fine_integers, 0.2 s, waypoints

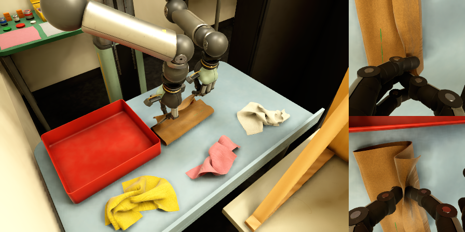R 438 -90 96, -26 0 -97, -97 0 26, 0, tips 0 -13 145, 23 78 145, 0 4 147, -23 78 145. L 428 77 113, -26 0 -97, -97 -1 26, 0, tips 0 -1 140, 23 6 142, 0 -9 149, -23 6 142. Base. Camera 974 -440 714, -58 41 -70, 60 80 -2
43833,-9044,9606,20834,-20786,-2748,0,0,-1344,14510,2303,7808,14466,0,420,14717,-2303,7789,14494,42763,7747,11292,20903,-20762,-2738,0,0,-90,14021,2303,590,14153,0,-944,14924,-2303,582,14198,0,0,0

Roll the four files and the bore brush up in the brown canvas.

43992,-9069,9672,20829,-20792,-2742,38,0,-525,14139,2303,7819,14444,0,-890,14027,-2303,7770,14502,43022,7808,11367,20928,-20784,-2692,37,0,-1078,13419,2303,670,14113,0,917,14136,-2303,670,14137,1,-4,-3
